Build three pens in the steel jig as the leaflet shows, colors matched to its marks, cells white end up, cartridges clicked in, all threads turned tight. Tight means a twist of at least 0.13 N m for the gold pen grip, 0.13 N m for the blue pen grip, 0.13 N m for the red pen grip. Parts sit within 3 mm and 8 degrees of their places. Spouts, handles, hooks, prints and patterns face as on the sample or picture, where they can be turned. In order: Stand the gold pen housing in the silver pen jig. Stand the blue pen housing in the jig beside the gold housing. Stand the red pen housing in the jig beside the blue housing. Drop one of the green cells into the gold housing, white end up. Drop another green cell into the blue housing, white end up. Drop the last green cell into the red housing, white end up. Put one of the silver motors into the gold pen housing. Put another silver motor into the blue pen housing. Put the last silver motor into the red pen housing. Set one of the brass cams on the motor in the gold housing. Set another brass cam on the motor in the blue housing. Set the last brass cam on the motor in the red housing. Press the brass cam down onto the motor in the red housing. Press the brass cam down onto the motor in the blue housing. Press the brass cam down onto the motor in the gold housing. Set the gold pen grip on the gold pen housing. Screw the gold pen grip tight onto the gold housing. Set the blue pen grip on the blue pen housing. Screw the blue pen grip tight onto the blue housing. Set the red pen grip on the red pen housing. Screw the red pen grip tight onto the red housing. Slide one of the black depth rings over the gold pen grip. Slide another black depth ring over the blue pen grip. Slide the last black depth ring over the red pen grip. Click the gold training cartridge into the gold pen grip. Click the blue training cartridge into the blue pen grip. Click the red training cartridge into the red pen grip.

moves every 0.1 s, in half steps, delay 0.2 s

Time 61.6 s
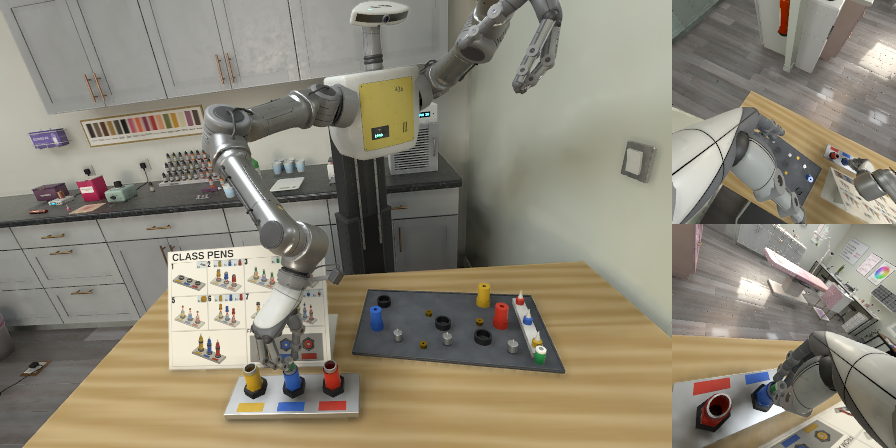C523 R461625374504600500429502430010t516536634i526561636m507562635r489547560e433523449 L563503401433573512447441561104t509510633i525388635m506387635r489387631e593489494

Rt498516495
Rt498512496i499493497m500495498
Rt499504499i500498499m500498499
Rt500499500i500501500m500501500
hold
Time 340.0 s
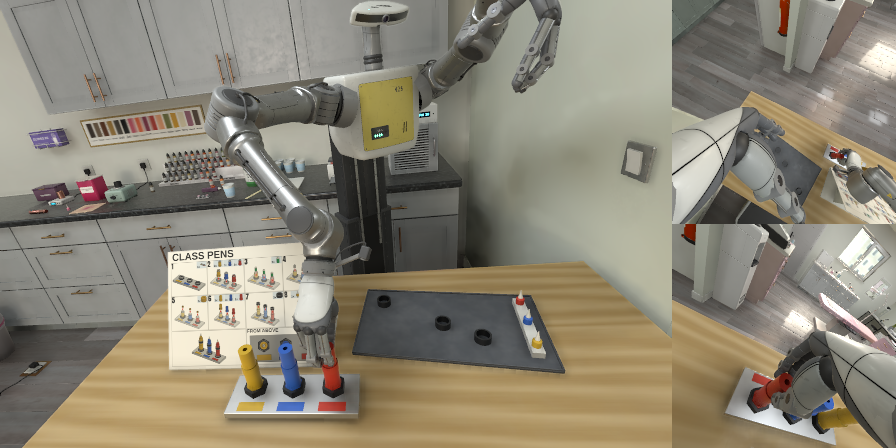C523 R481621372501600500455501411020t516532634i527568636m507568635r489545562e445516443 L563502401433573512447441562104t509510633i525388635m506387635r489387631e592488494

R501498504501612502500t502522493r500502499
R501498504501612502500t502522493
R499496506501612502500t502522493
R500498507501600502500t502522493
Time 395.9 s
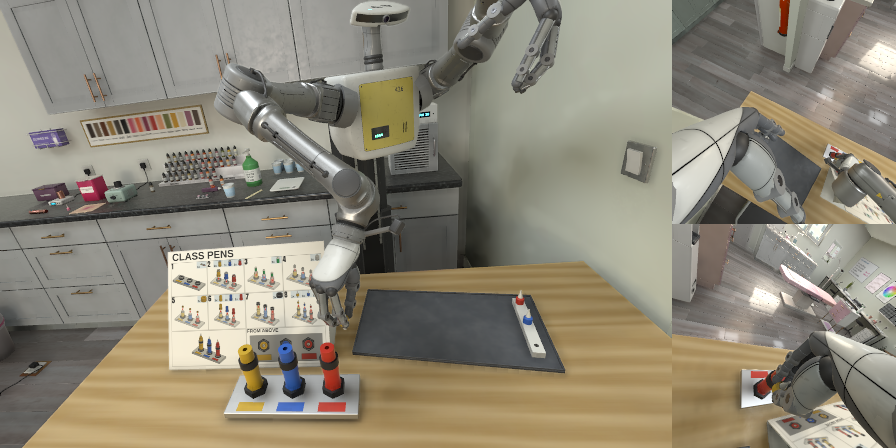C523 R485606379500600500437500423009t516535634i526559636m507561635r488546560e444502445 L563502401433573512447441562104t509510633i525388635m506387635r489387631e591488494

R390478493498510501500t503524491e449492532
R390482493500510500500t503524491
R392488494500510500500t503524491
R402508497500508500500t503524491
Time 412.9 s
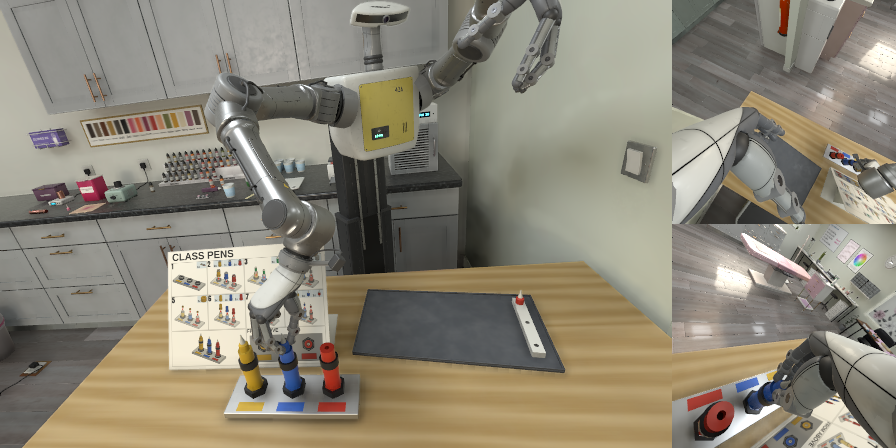C523 R461613374501600502418502442011t516536633i526562635m507563635r489546560e442508445 L563502402433573512447441562104t509510633i525388635m506387635r489387631e591488494

hold
Ri500501500m500501500
Rt500499500i500501500m500501500
Rt500497500i500503500m500503500
Rt499493500i500510500m500510500r500499503
Rt498489500i499514500m500515500r500498506
Rt499492500i499510500m500510500r500497507
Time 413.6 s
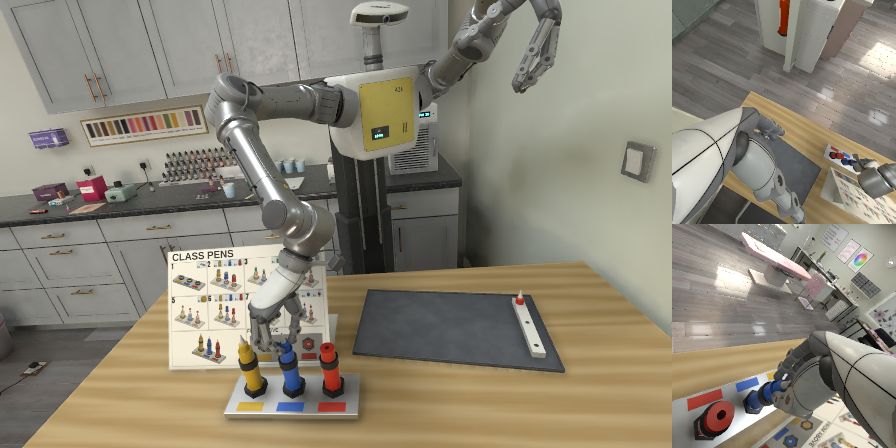C523 R461614374501600502418502442024t515530633i526570635m507570635r489545562e442508445 L563502401433573512447441562104t509510633i525388635m506387635r489387631e591488494

Rt499496501r500498507
Rt500500501m500500501r500500505
R501494504
R501480504
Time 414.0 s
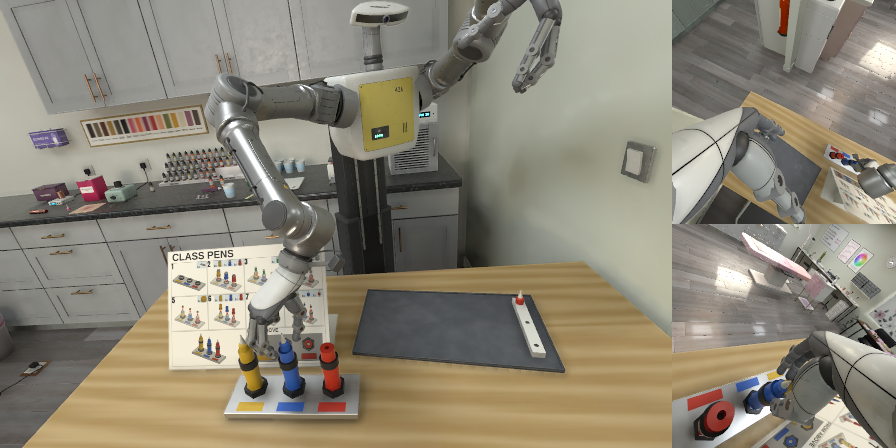C523 R461614374501600502418502442037t514524634i525577635m507578635r489543570e442508445 L563502401433573512447441562104t509510633i525388635m506387635r489387631e591488494

R504462505r500500501e503484500
R520444510e504472502
R542436519500498500500
R571458531500496500500
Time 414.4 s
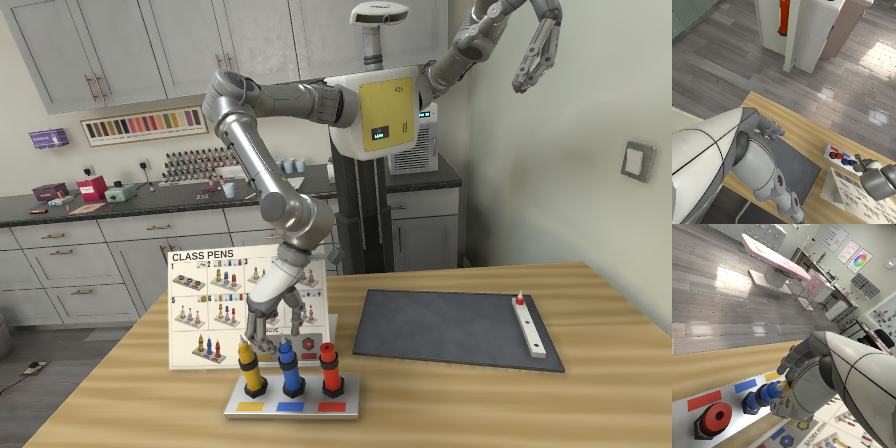C523 R462607374501600502419502442036t514525634i525577635m507577636r489544571e441503446 L562502401433573512447441562104t509510633i525388635m506387635r489387631e591488494

R597488539501494502500
R609506541501494502500
R609512541500492500500
R607514542500492500500e568510474
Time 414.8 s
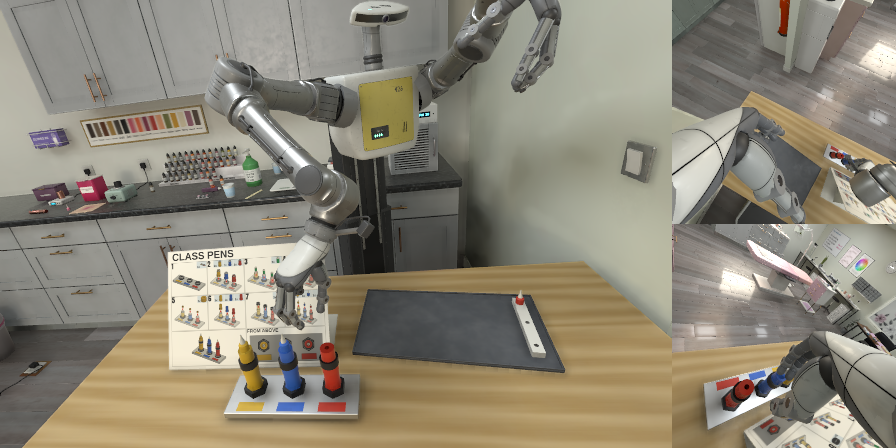C523 R480603381500600501421501439036t514525634i525577635m507577636r489544571e448500443 L563502402433573512447441562104t509510633i525388635m506387635r489387631e592488494

R607512542500494500500e578510474
R605510543500494500500
R608510543500492500500
R607512542500492500500
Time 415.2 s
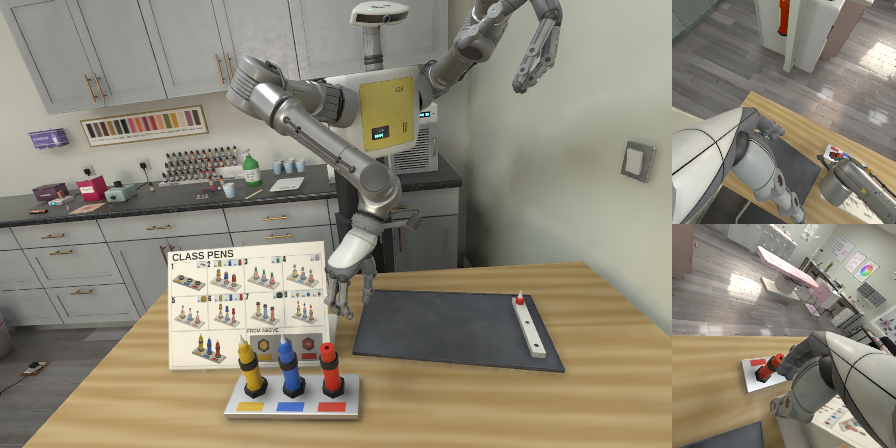C523 R503606389500600501424501435036t514525634i525577635m507577636r489544571e462502438 L563502401433573512447441561104t509510633i525388635m506387635r489387631e591488494

R607514542500494500500
R605514543500494500500
R605512543500494500500
R607512542499494498500
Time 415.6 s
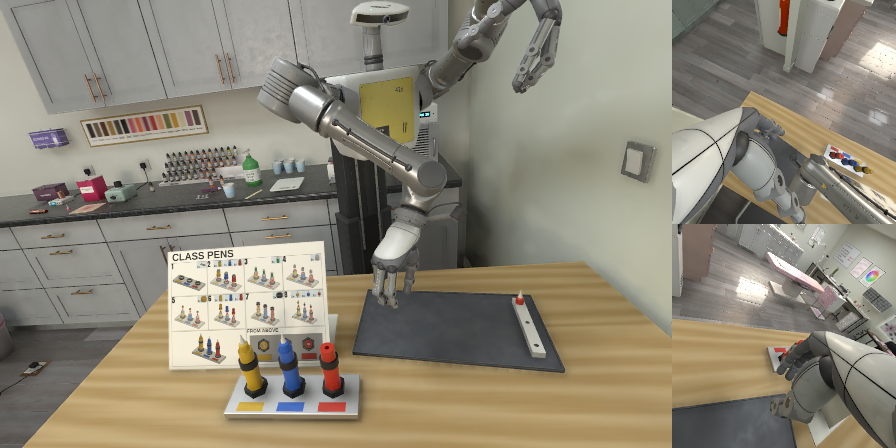C523 R525609397500600501427501431036t514525634i525577635m507577636r489544571e479506435 L563502401433573512447441562104t509510633i525388635m506387635r489387631e591488494

R606512540499492498500
R604512541500492500500
R605510543500492500500e597524512
R607512542499494498500
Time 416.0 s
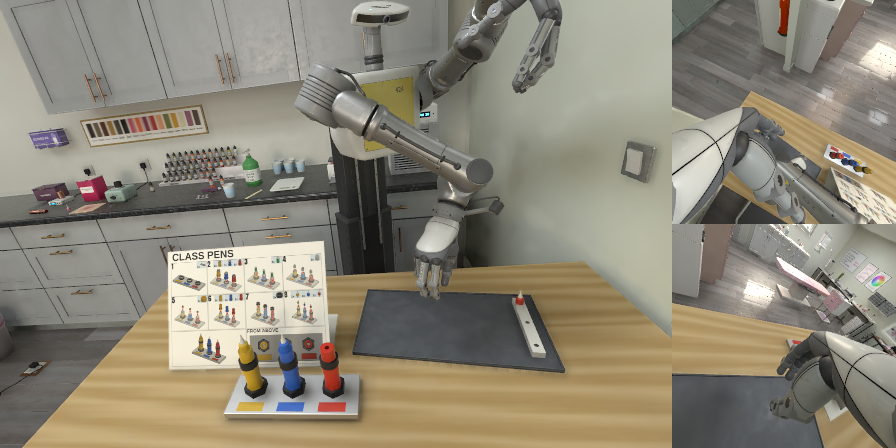C523 R548612405500600501431500428036t514525634i525577635m507577636r489544571e497510435 L563502401433573512447441562104t509510633i525388635m506387635r489387631e591488494

R607512542499494498500
R604512541500494500500
R604512541500492500500
R605518543499492498500
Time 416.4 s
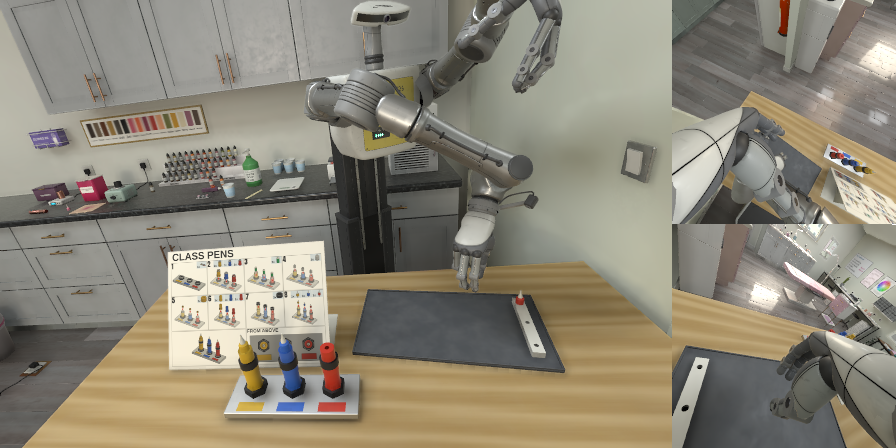C523 R570615413500600501434500425036t514525634i525577635m507577636r489544571e517516440 L563502402433573512447441562104t509510633i525388635m506387635r489387631e591488494

R603524543497492500500
R591536537497494500500
R575546529499494498500
R545546519
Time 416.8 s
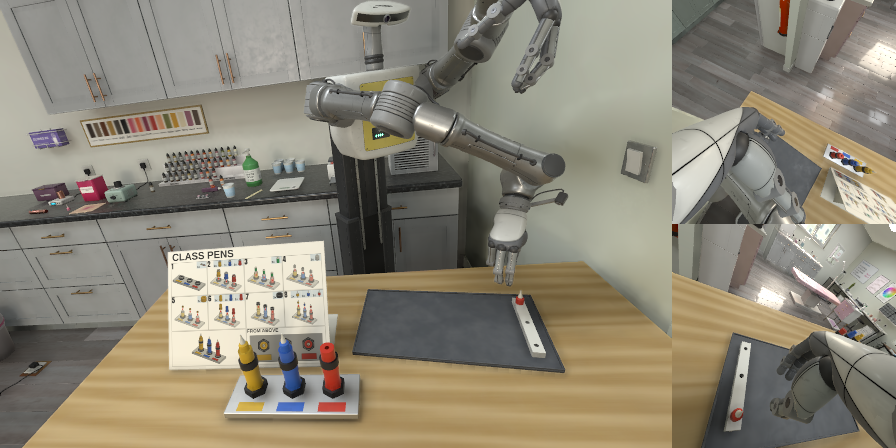C523 R592621421499600500438500422036t514525634i525577635m507577636r489544571e535524449 L563502402433573512447441562104t509510633i525388635m506387635r489387631e591488494

R519536508
R501518502
hold
hold
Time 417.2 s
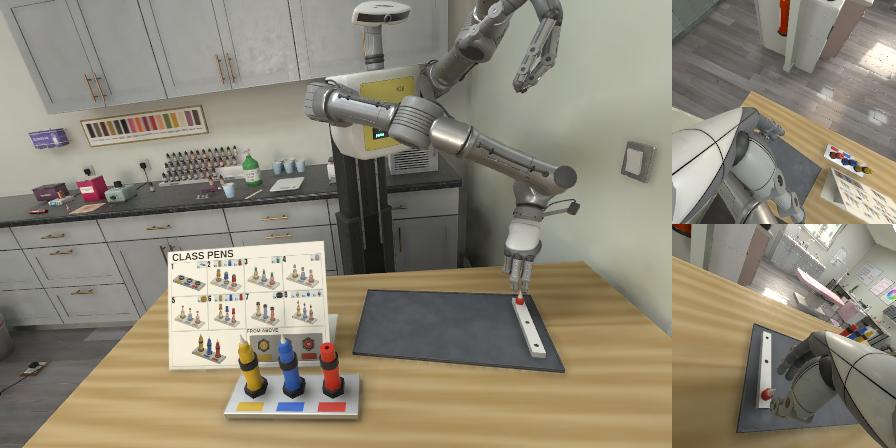C523 R598629423499600501439500421036t514525634i525577635m507577636r489544571e541532454 L563502402433573512447441562104t509510633i525388635m506387635r489387631e591488494

hold
R501498502
hold
R500510503t501504500i500497500m500496500
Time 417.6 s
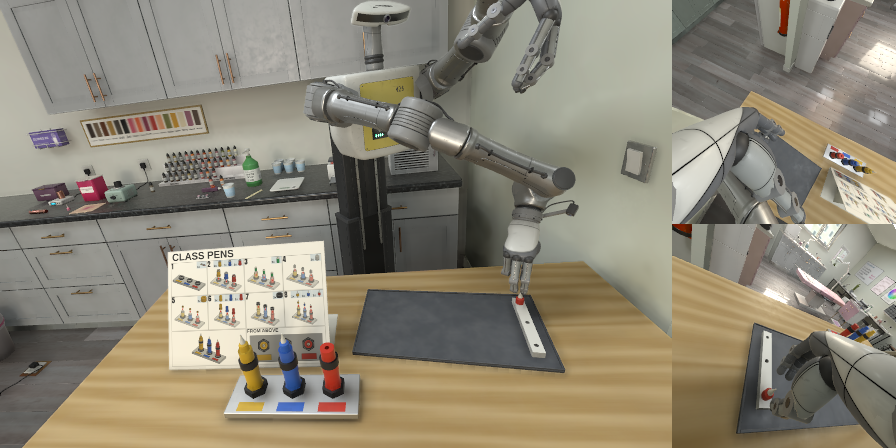C523 R598629423500600500439500421036t514525634i525577635m507577636r489544571e541532454 L563502402433573512447441562104t509510633i525388635m506387635r489387631e591488494

R498528504t501505500i500496500m500494500
R498540504t501505500i500496500m500494500
R498542504t501504500i500496500m500494499
R500532503t501504500i500496500m500494499
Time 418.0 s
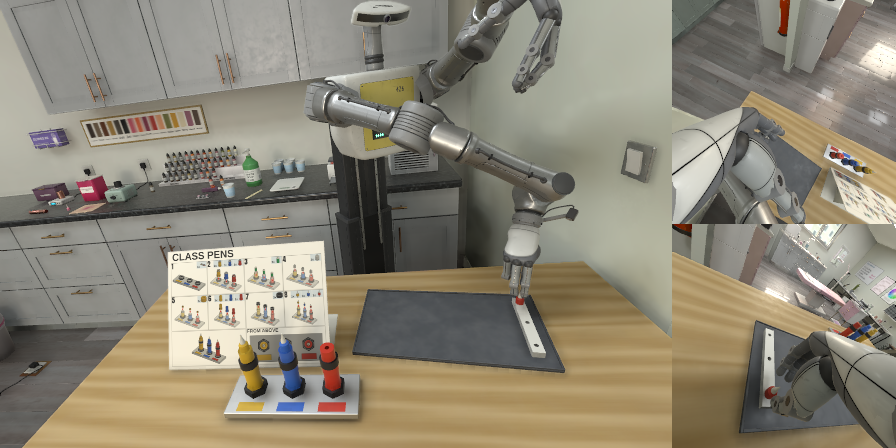C523 R598634423500600500439500421027t515529634i525573635m507572636r489544571e542536455 L563502402433573512447441562104t509510633i525388635m506387635r489387631e591488494

R500520503t501504500i500496500m500495500
R500508503t501504500i500496500m500496500
Rt501504500i500496500m500496500
Rt501504500i500496500m500498500
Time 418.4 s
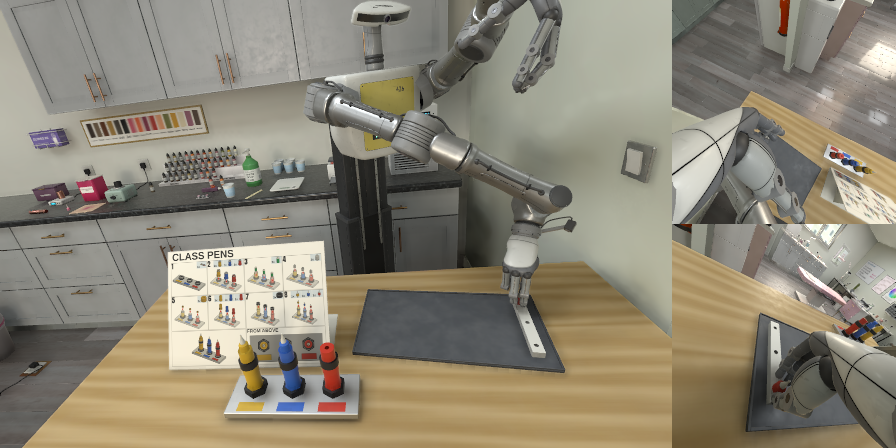C523 R598639423500600500439500421017t516534634i525568635m507566635r489544571e543540457 L563502402433573512447441562104t509510633i525388635m506387635r489387631e591488494

Rt500499500i500496500m500501500
Rt500499500i500495500m500501500
Ri500495500
Rt501506499i500498499m500497499
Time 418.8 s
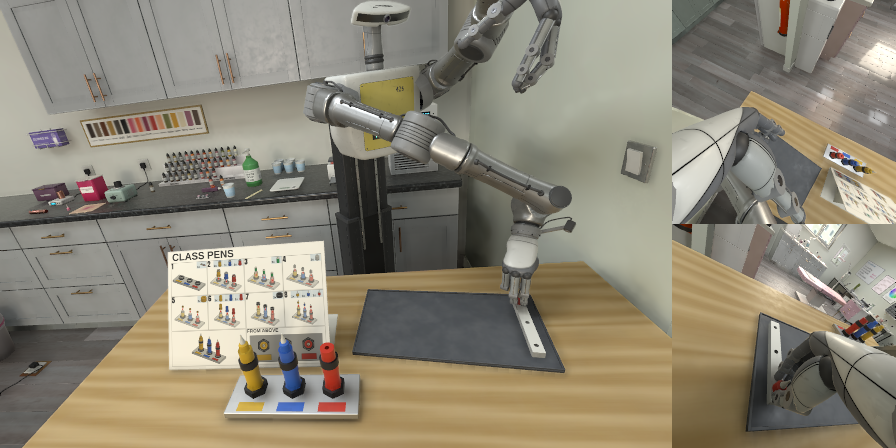C523 R598639423500600500439500421015t516534634i526564636m507566635r489544571e543540457 L563502402433573512447441562104t509510633i525388635m506387635r489387631e591488494

Rt501513497i499496498m500494498r500500497
Rt501513497
Rt501514495i498494497m500494497r500500497
R498492504t501515495i498492497m499492497r500500497
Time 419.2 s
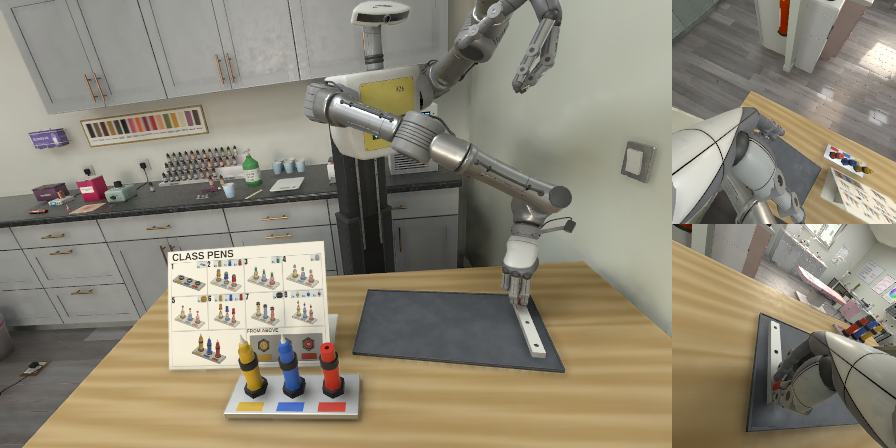C523 R598639423500600500439500421011t516537634i526563635m507564635r489544569e543540457 L563502402433573512447441562104t509510633i525388635m506387635r489387631e591488494

R498480504t501516494i498491497m499492496r500500497
R493466500t501516494r500500497
R484456495t501516495r500501497
R461454485t501515495r500501497
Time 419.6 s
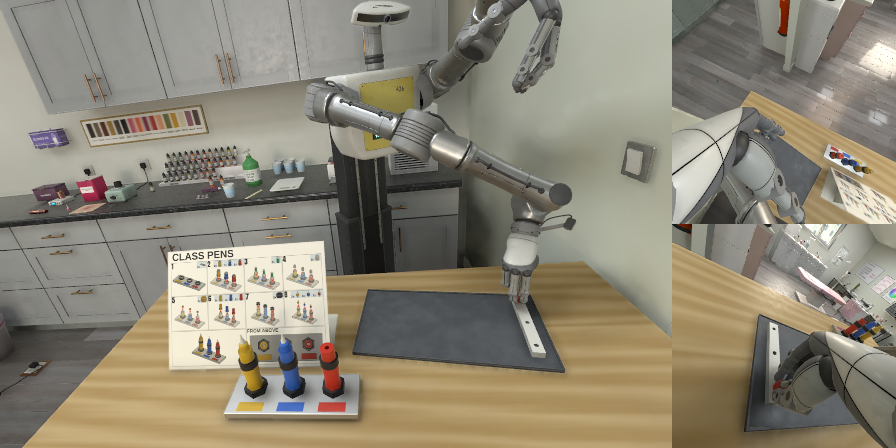C523 R597636423500600500439500421010t516538634i525563635m506564635r489544565e542537455 L563502402433573512447441562104t509510633i525388635m506387635r489387631e591488494

R432456474t501515495r500501497
R409464463t501517494m500492497
R403470458t501520493i498490496m500491496r500501498
R400474458t501522492i498489496m500490496
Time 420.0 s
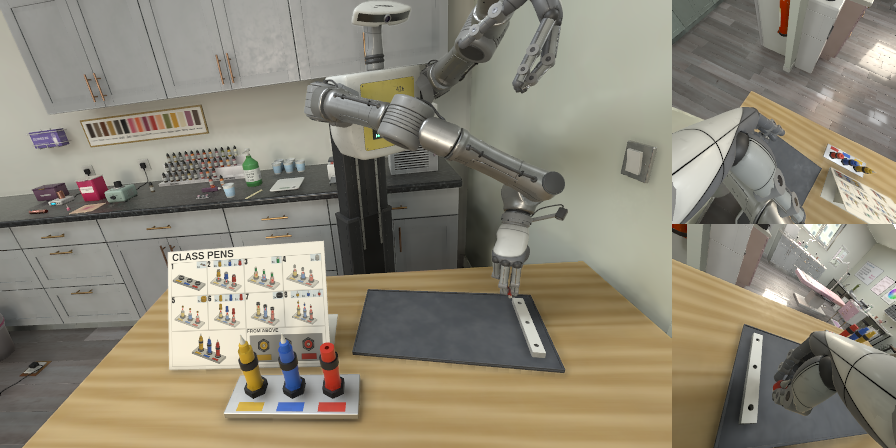C523 R585627418500600500439500420010t516538634i525563635m506564635r489545562e530527446 L563502402432573512447441562104t509510633i525388635m506387635r489387631e591488494

R401474459500498500500t501523491i498488495m500489495r500502499
R403474461t501523491
R403474461t501523491
R403474461t501523491i498489496
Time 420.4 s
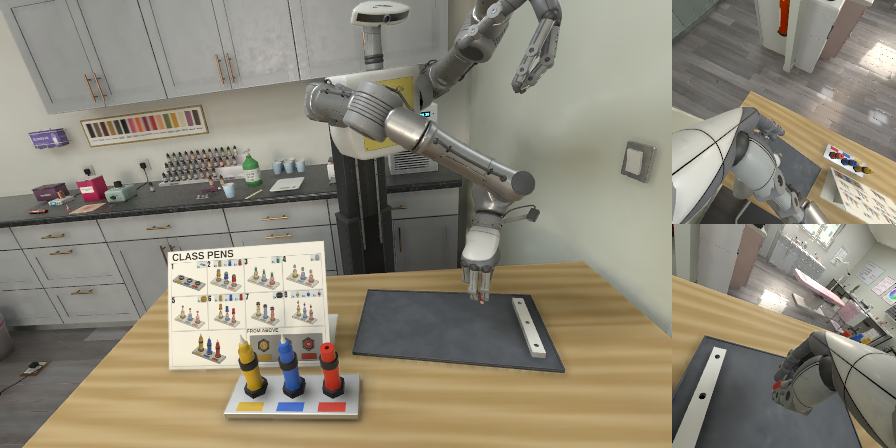C523 R562622408501600500440500420009t517538634i525563635m506564635r489547560e512518438 L563502401433573512447441562104t509510633i525388635m506387635r489387631e591488494

R401474459t500523491
R401474459t500523491
R404474460500500503500t500522491
R404474460500498503500t500522491
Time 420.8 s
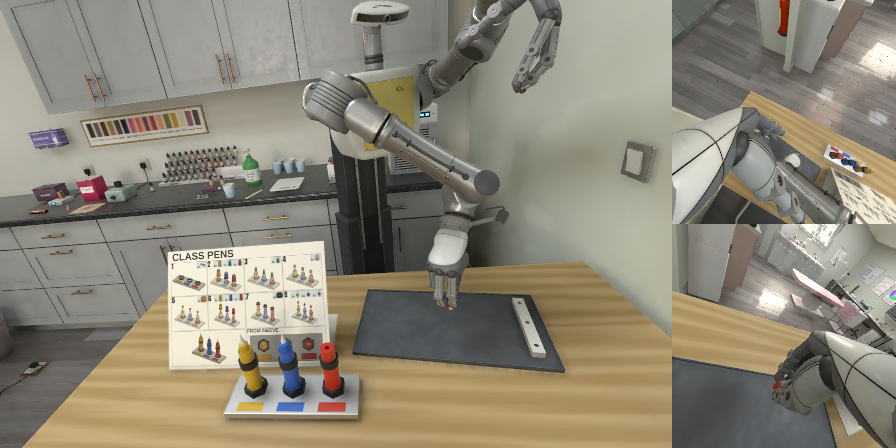C523 R543617399501600500440500420009t517538634i525563635m506564635r489547560e493511435 L563502401433573512447441562104t509510633i525388635m506387635r489387631e591488494

R404474460t500522491
R403474461t500522492
R403474461t500522492
R403474461t499520492i498490496m500490495
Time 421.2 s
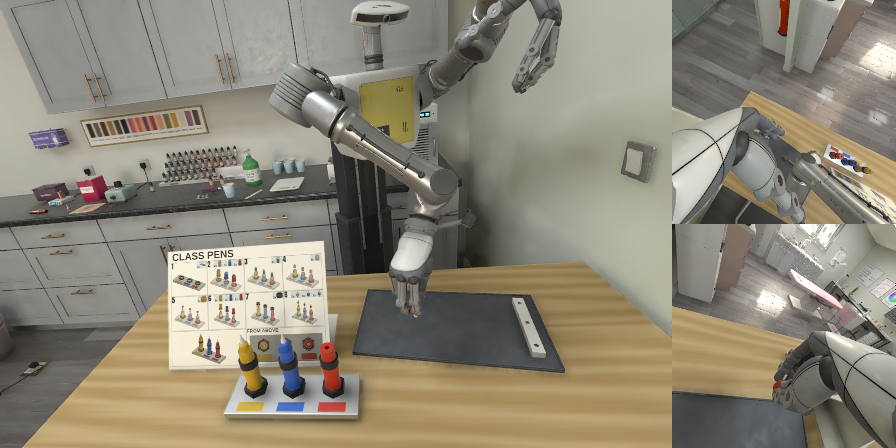C523 R523612390500600500441500419009t517538634i525563635m506564635r489547560e475506435 L563502401433573512447441562104t509510633i525388635m506387635r489387631e592488494

R404474460t499518494i499491497m500491496
R404474460t498515495i499492498m500492497e438486517
R403474461500498500500t498515495e442484519
R405478461t499517494i498492497m499491496e446492518
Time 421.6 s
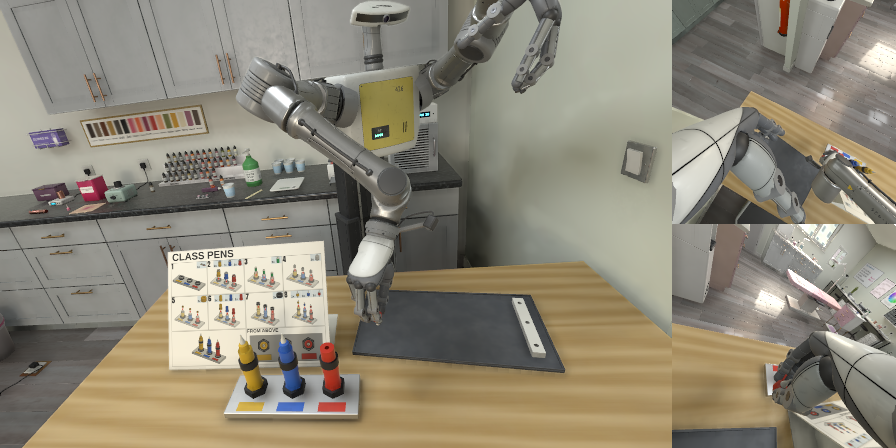C523 R502608381500600500441500419010t516538634i526563635m507564635r489547560e460502439 L563502401433573512447441562104t509510633i525388635m506387635r489387631e591488494

R412488464t498516495i498493497m499492496
R431502472t498516495
R459514486t498516494
R485516496t498517494m500492496
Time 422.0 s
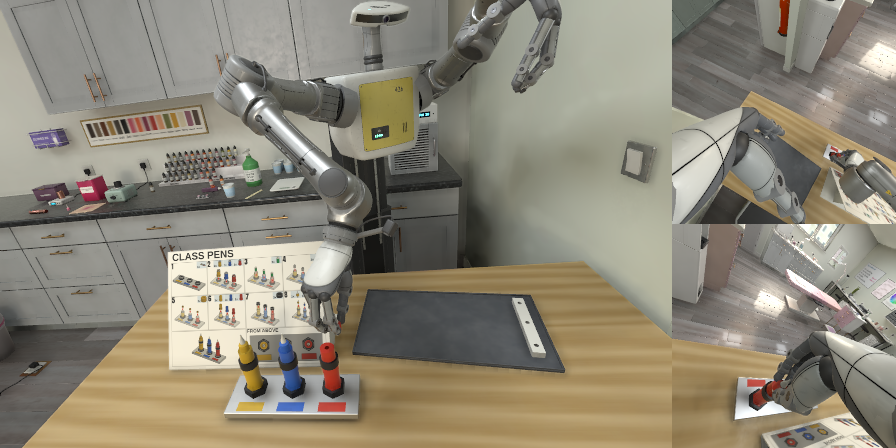C523 R484606373500600500442500419010t516537634i526563635m506564635r489547560e449501443 L562502401433573512447441562104t509510633i525388635m506387635r489387631e591488494

Rt498516495m500492497
Rt498515495
R501496504t498515495
Rt498516494m500492496
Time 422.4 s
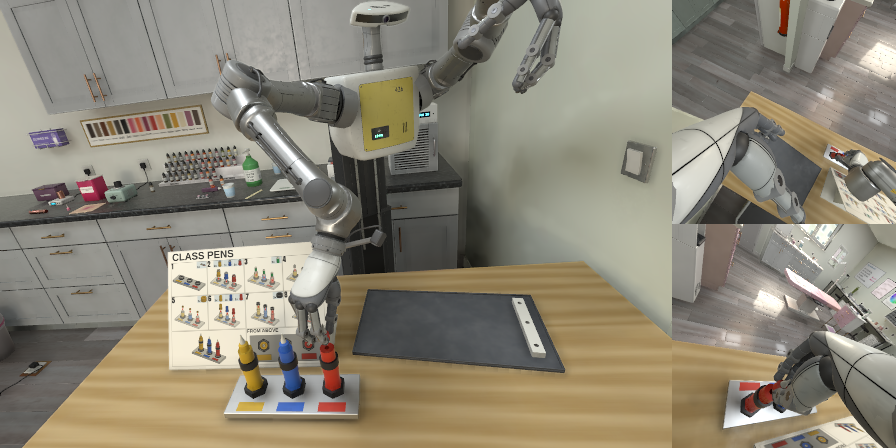C523 R482608372500600500442500419010t516538634i526563635m506564635r489547560e449502443 L563502401433573512447441562104t509510633i525388635m506387635r489387631e591488494

R500500503498500501500t498516494
R502504503497500502500t498516494
R502508503497508502500t497516495
R504506505498524501500t497515495
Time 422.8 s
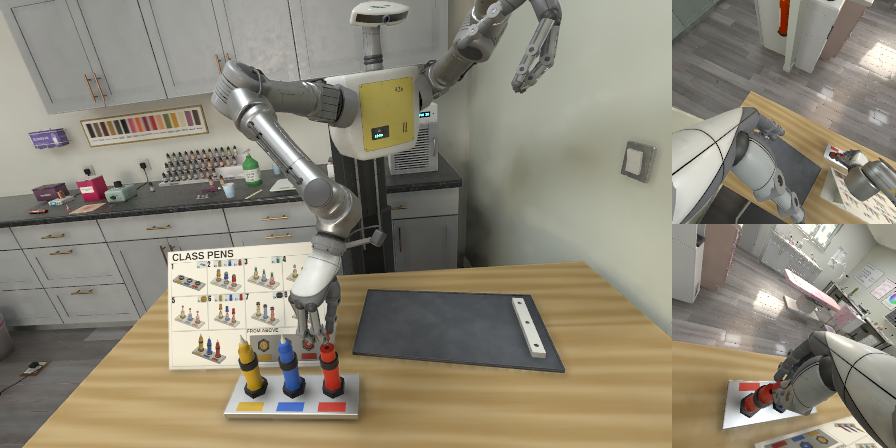C523 R481609372499600499442499419010t516538634i526563635m507564635r489547560e449503442 L562502401433573512447441562104t509510633i525388635m506387635r489387631e591488494

R502504503500534500500t497516495
R501500502500538500500t497516495
R501504504500530500500t498518493i498492497m500491496
R501508504t498521492i498491497m499490495
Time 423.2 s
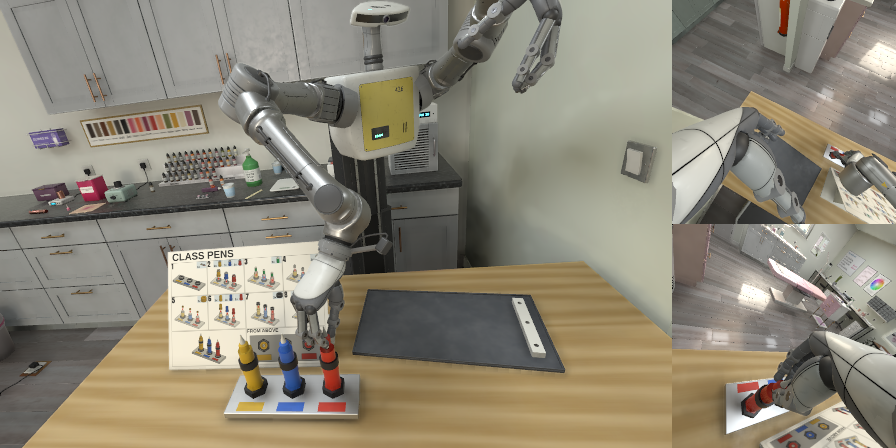C523 R482610372499600499426498433010t516537634i526563635m507564635r489547560e454505440 L563502401433573512447441562104t509510633i525388635m506387635r489387631e591488494

R501512504t498519493i499492497m499491496
R502518506t498520492i499491496m499490495
R502524506t498522491i498490496m500489495
R501528504501500502500t498522492
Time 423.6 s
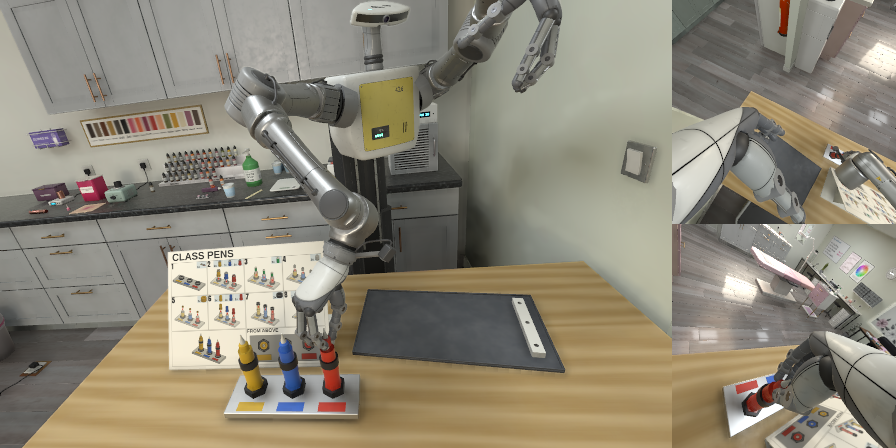C523 R482612372499600499422498438009t517538634i526563635m506564634r489547560e456507439 L563502402433573512447441562104t509510633i525388635m506387635r489387631e591488494

R502530506t498522492
R502532506t502523492
R501532504t502523491
Rt502523491
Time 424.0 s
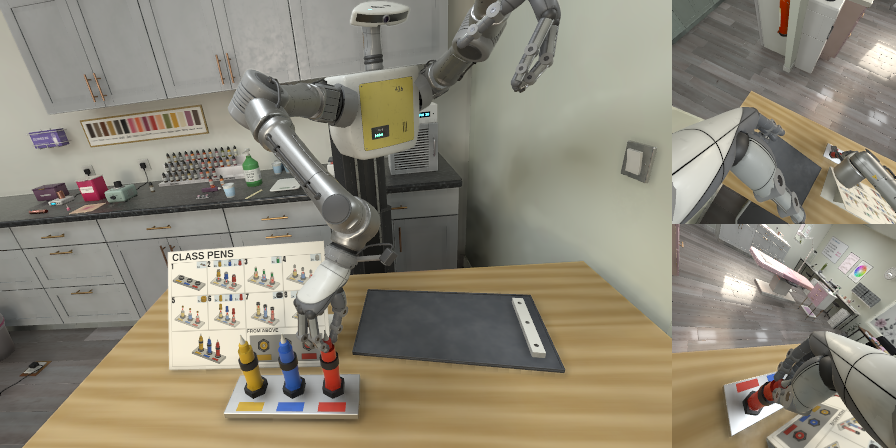C523 R482614373498600498421497439009t517539633i526563634m506564634r489547560e457509439 L563502402432573512447441562104t509510633i525388635m506387635r489387631e591488494

R501522504t502522491
R500510503t502522491
R498502501t502522492
R498494501t502522491
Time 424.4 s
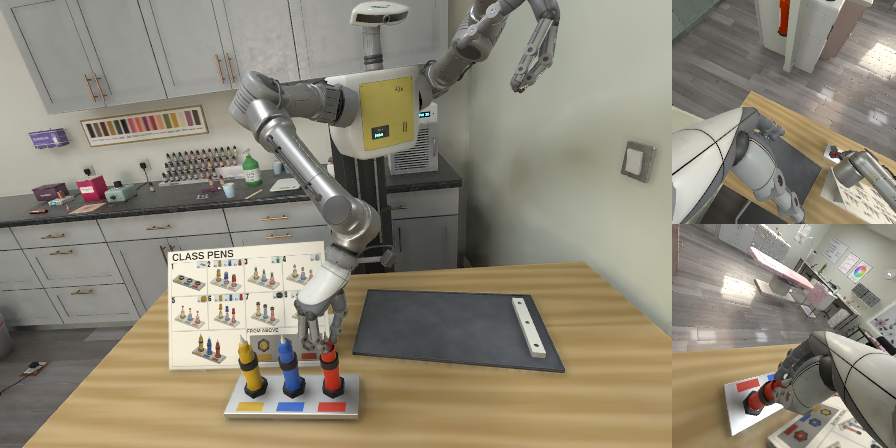C523 R482614372498600499421497438009t517539633i526563635m506565634r489547560e457509439 L563502402433573512447441562104t509510633i525388635m506387635r489387631e591488494

R498494504t502522491
R499498506t502523491
R500500507t502520493i498490497m500490496
R502500506t502523491i498489496m500488495
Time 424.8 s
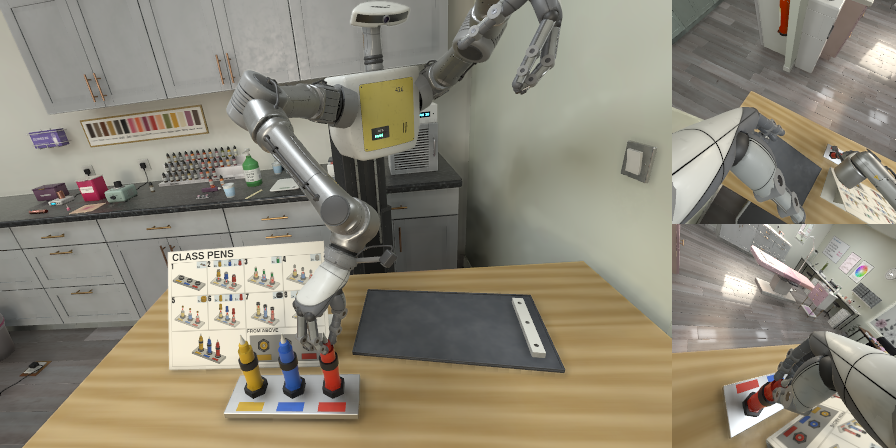C523 R482613372498600499421498438009t517539633i526563635m507564635r489547560e457508439 L563502401433573512447441562104t509510633i525388635m506387635r489387631e591488494

Rt502523491
Rt502523491m499488495
Rt502523491
R500500503500498500500t501512496i498495498m499494498
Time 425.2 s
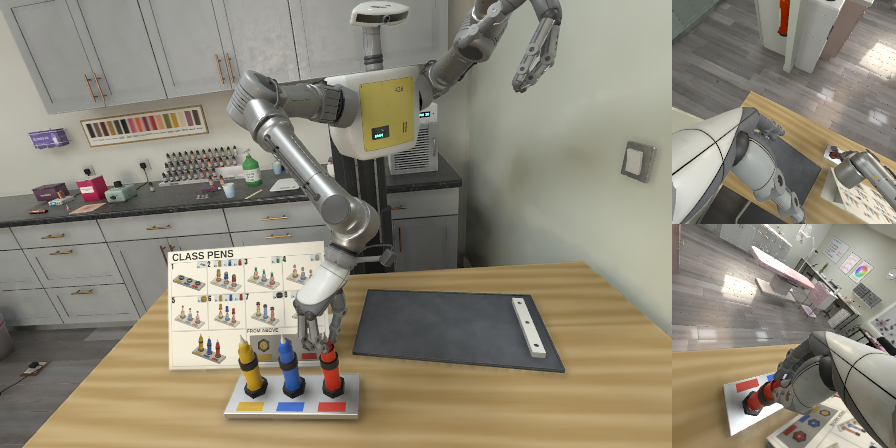C523 R482613372498600499421498438009t517539633i526563635m507565635r489547560e457508439 L563502402433573512447441562104t509510633i525388635m506387635r489387631e591488494

R501500504500496500500t500499500i500501500m501500500
Rm501501500
R500500503500500500500m501501500
R500500503500502500500t500500499i500501500m500501500
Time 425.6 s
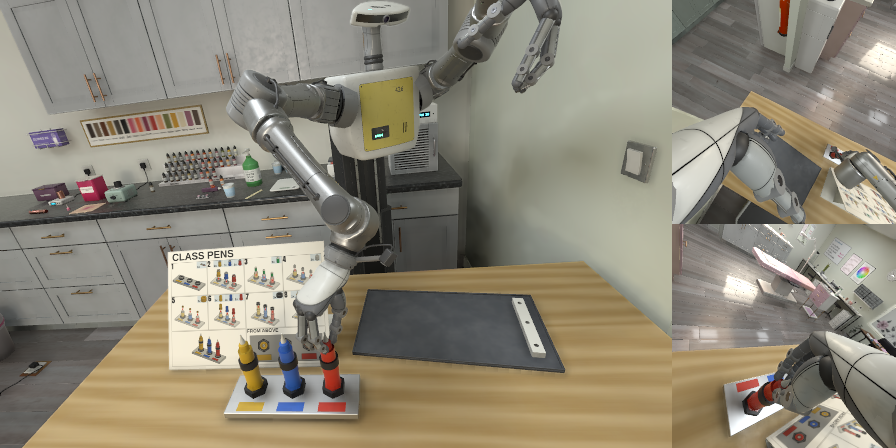C523 R482613372498600499422498437012t516537634i527565635m507565635r489547560e456508439 L563502402433573512447441562104t509510633i525388635m506387635r489387631e591488494

Rt500499500m500502500
Rt499495500i500506500m500506500
Rt498490500i500510500m500511500r500498505
Rt498487500i499512500m500512500
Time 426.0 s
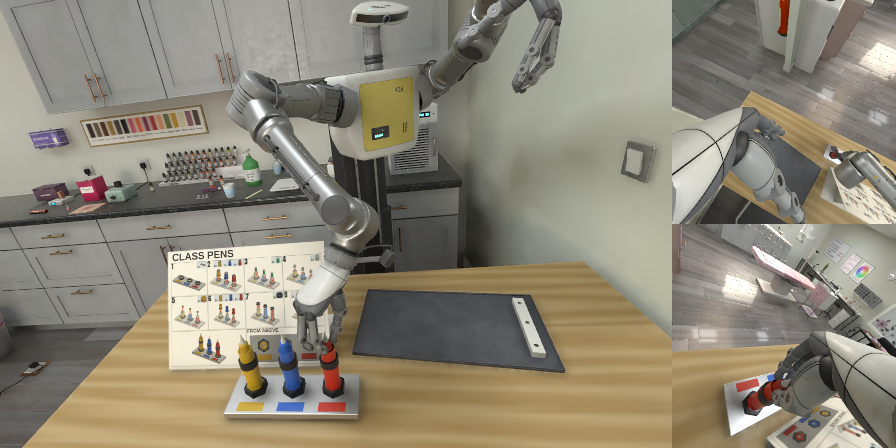C523 R482614372498600500422498438016t516535633i527567635m507568635r489547560e456508439 L563502401433573512447441562104t509510633i525388635m506387635r489387631e591488494

Rt498488501i499511501m500511501r500499506
R501486504t498489501i499510501m500510501r500499506
R501468504t498490500i500510500m500510500
R507446510t498489500i500511500m500510500r500498504
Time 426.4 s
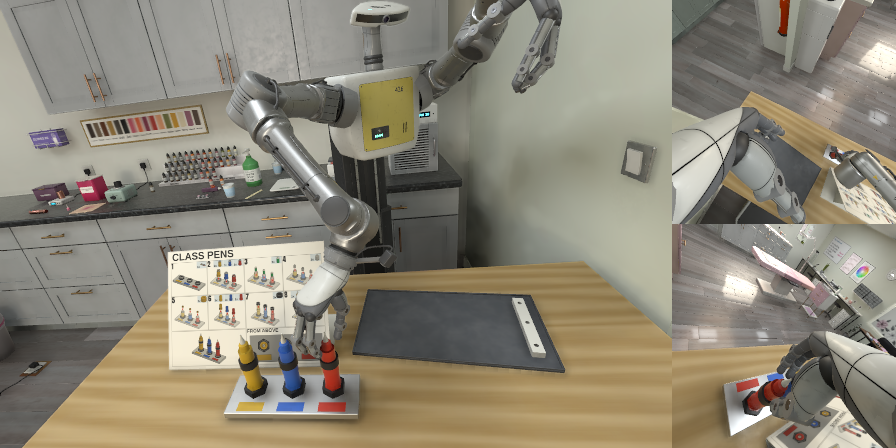C523 R482613372498600499422498438046t514520634i526581636m507583635r489545567e456508439 L563502401433573512447441562104t509510633i525388635m506387635r489387631e591488494

R517428525499502498500t498489500i500511500m500510500r500499502
R533422543t498489500i500511500m500510500e496450511
R548432564502500499500
R558446576
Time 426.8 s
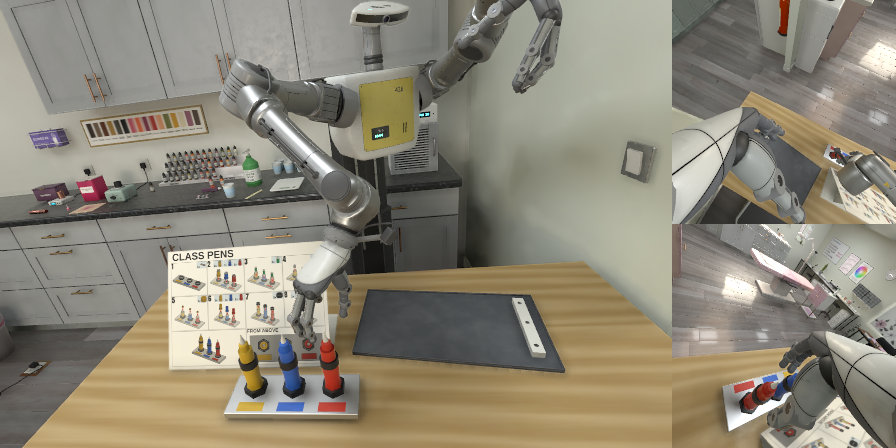C523 R485600377499600498421498438073t511507634i526595636m507596635r489543571e453499442 L563502401433573512447441562104t509510633i525388635m506387635r489387631e591488494

R559460578
R548480564502500499500
R534502545
R518510527
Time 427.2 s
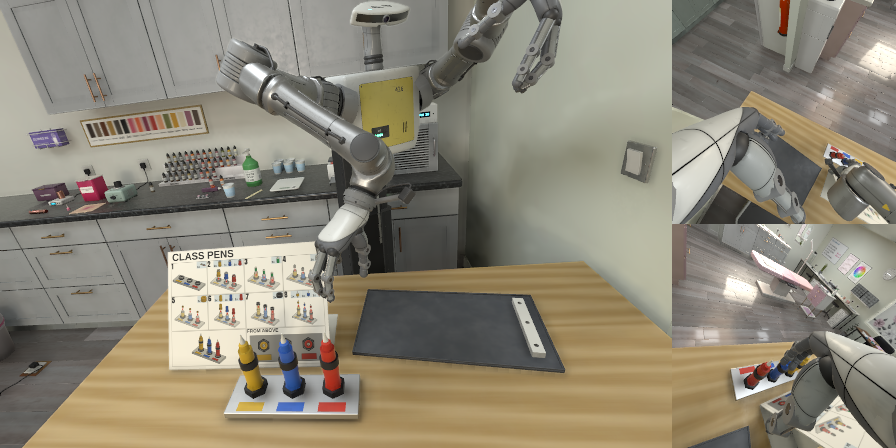C523 R496592391500600499422499438080t511503634i526599636m507599635r489543571e454492443 L563502402433573512447441562104t509510633i525388635m506387635r489387631e591488494

R507508512
hold
hold
hold
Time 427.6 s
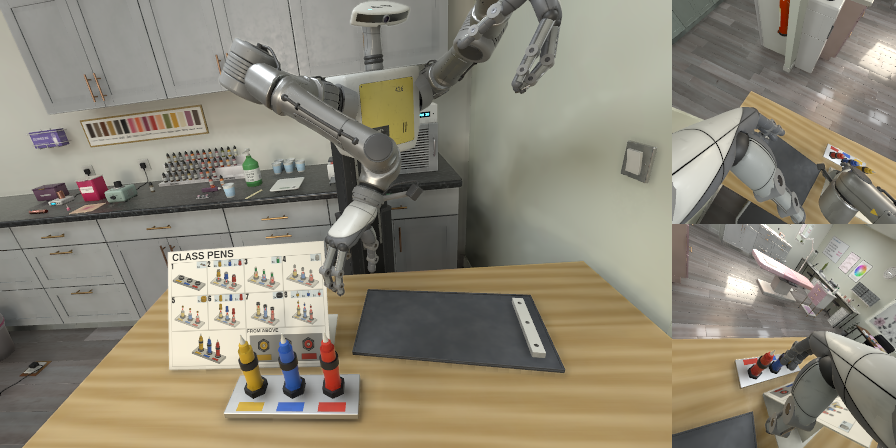C523 R498594394500600500422500438080t511503634i526599636m507599635r489543571e455493442 L562502401433573512447441562104t509510633i525388635m506387635r489387631e591488494

hold
hold
hold
hold
hold
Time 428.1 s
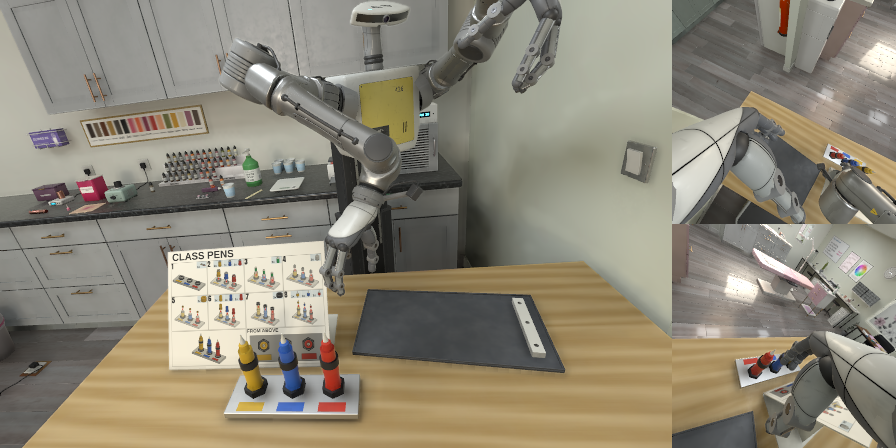C523 R499594394500600500422500438080t511503634i526599636m507599635r489543571e455493442 L563502401433573512447441562104t509510633i525388635m506387635r489387631e591488494

hold
hold
hold
hold
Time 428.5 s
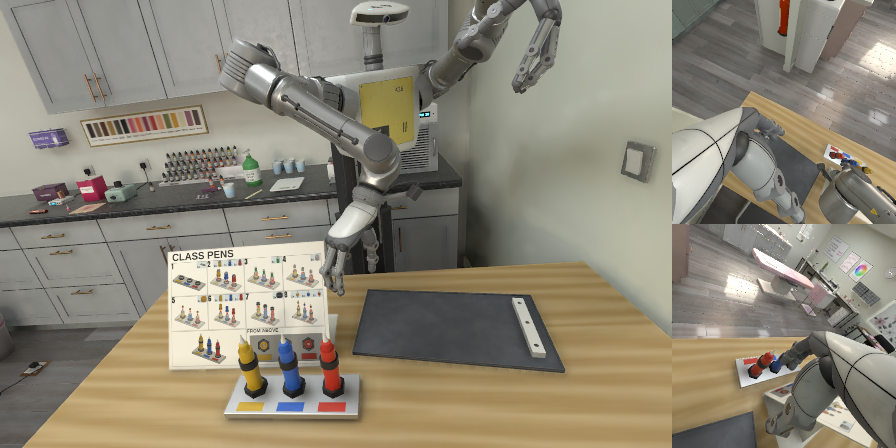C523 R499594394500600500422500438080t511503634i526599636m507599635r489543571e455493442 L563502401433573512447441562104t509510633i525388635m506387635r489387631e591488494

done
